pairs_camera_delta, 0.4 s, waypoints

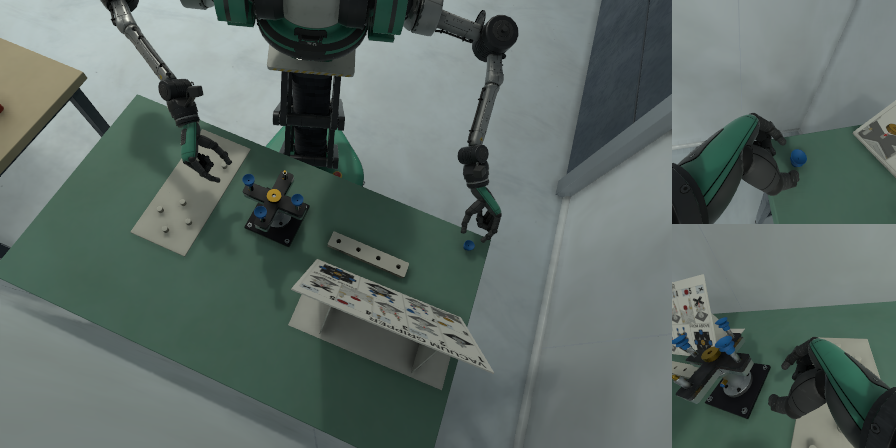R -305 -144 990, 65 53 54, -39 85 -36, 27, tips 15 17 125, 15 76 126, 7 43 74, -10 40 66, -21 39 59. L 393 28 1061, -36 87 34, -90 -42 10, 28, tips 15 -18 124, 15 -76 125, 6 -44 74, -10 -40 66, -21 -39 60. Base. Camera 1004, 8 -37 -92

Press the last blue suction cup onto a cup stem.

R: position x=+0 y=+0 z=+0 grip=+1 thumb thumb_x=+0 thumb_y=+0 thumb_z=+0 middle middle_x=+0 middle_y=+0 middle_z=+0 ring ring_x=+0 ring_y=+0 ring_z=-1 little little_x=+0 little_y=+0 little_z=+0 | L: position x=-9 y=+21 z=+2 rotation rx=+0.0 ry=+0.1 rz=+0.2 grip=-3 thumb thumb_x=+0 thumb_y=-3 thumb_z=+0 index index_x=+0 index_y=+2 index_z=+0 middle middle_x=+0 middle_y=+0 middle_z=+0 ring ring_x=+0 ring_y=+0 ring_z=-1 little little_x=+1 little_y=+0 little_z=+0 | base forward=+0 left=+0 turn_left=+0.0
